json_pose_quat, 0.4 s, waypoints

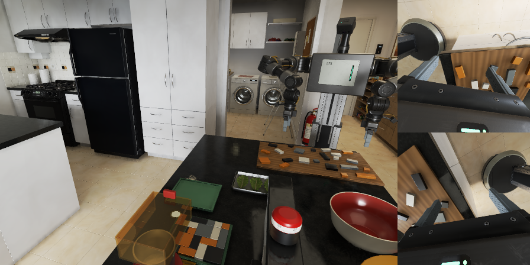R 514 -206 1015, 0 0 -100, -100 -4 0, 110. L 514 214 1013, 0 -1 -100, 100 -4 0, 110. Base. Camera 1939 40 1496, -78 -50 -36, -54 84 0
{"right": {"position": [0.514, -0.206, 1.015], "rotation": [0.001, 0.720, -0.694, 0.002], "gripper": 0.110}, "left": {"position": [0.514, 0.214, 1.013], "rotation": [0.003, 0.722, 0.691, -0.001], "gripper": 0.110}, "base": [0.000, 0.000, 0.000]}

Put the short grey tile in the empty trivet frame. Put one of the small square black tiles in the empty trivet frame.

{"right": {"position": [0.522, -0.205, 1.011], "rotation": [0.002, 0.714, -0.700, 0.000]}, "left": {"position": [0.522, 0.210, 1.010], "rotation": [0.001, 0.723, 0.691, -0.001]}, "base": [0.000, 0.000, 0.001]}
